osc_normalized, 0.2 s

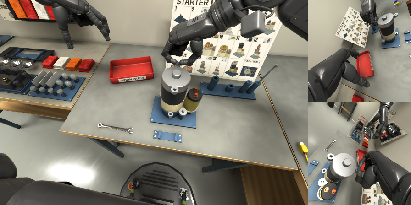R 443 5 1018, 1 11 -99, 11 99 11, 1, tips 16 34 107, 20 56 108, 6 44 68, -10 40 61, -21 40 55. L 458 277 1064, 0 -1 -100, -57 82 -1, 94, tips 15 8 124, 24 -101 125, 6 -102 125, -10 -41 66, -21 -39 59. Base. Camera 140 14 1265, 53 12 -84, 17 -98 -3

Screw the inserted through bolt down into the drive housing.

[0.002, -0.007, -0.004, 0.004, -0.010, -0.529, 0.99, 0.000, 0.000, 0.000, 0.000, 0.000, 0.000, 0.000, 0.000, -0.014, 0.000, 0.003, -0.009, -0.001, 0.001, -0.008, 0.000, 0.000, 0.000, 0.000, 0.000, 0.000, -0.97, 0.000, 0.000, 0.000, 0.000, 0.000, 0.000, 0.000, 0.000, 0.000, 0.000, 0.000, 0.000, 0.000, 0.000, 0.000, 0.000, 0.000, 0.000]
